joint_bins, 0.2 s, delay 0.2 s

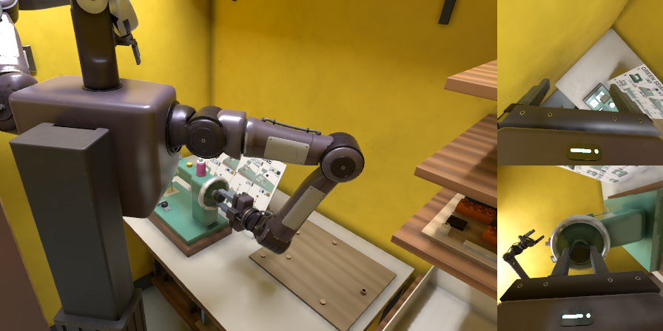R joints -2 88 -87 118 59 41 149, 278 -223 205, 65 76 0, -14 11 -98, 35. L joints 147 27 -129 79 -74 34 136, 601 213 554, 39 -1 -92, -1 -100 0, 110. Torso joints 807. Base. Camera -601 -372 822, 87 7 -48, 11 -99 6

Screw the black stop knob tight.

128 128 128 128 128 128 128 60 128 128 128 128 128 128 128 255 128 128 128 128
